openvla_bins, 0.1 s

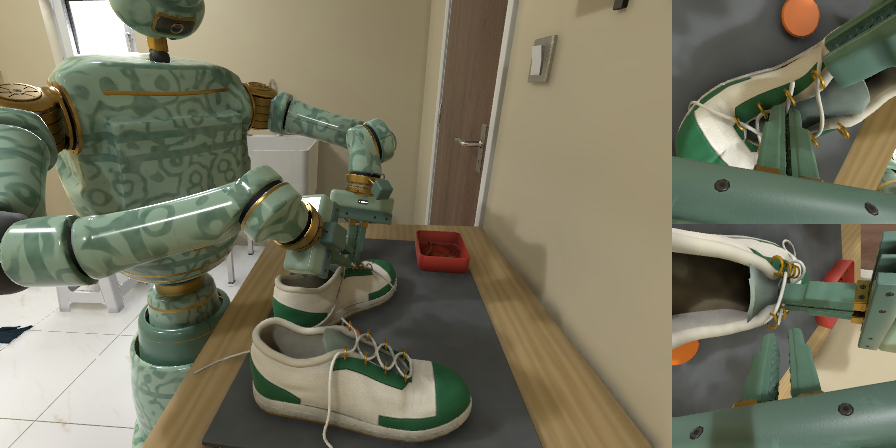R 13 52 591, 48 36 80, 18 -93 32, 10. L 30 64 659, -14 98 11, -99 -14 -8, 1. Base. Camera 406, 0 -93 -37

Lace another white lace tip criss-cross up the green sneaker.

130 128 128 128 126 128 24 128 128 128 124 126 129 0 128 128 128
